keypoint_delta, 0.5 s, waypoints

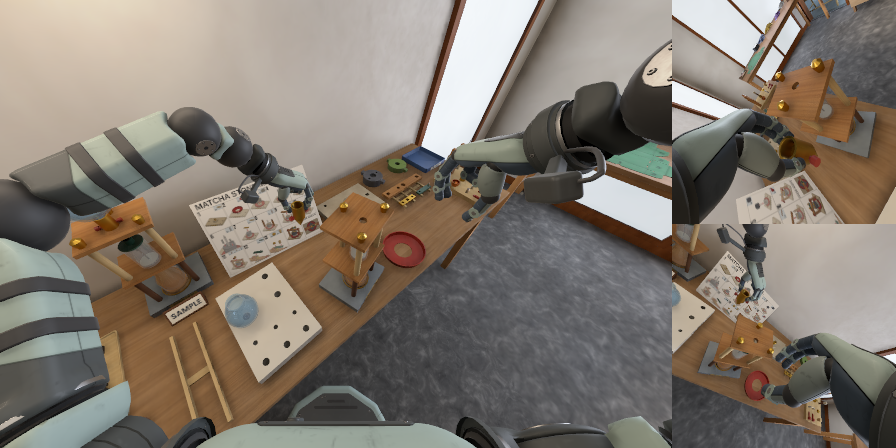R 169 218 231, 0 100 1, -40 -1 92, 34, tips 13 16 104, 20 63 105, 5 63 105, -8 34 55. L -95 390 399, 0 100 0, -91 0 -41, 25, tips 13 -19 104, 20 -57 105, 5 -56 105, -8 -36 47. Base. Head 0 49. Camera 780, 0 75 66, 100 0 0

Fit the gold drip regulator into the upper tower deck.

R501500500498500504501500496t500500500i500500500m500500500r500500499 L609442500515501503486501495t501486496i499507498m500508497r500500500 B500500500
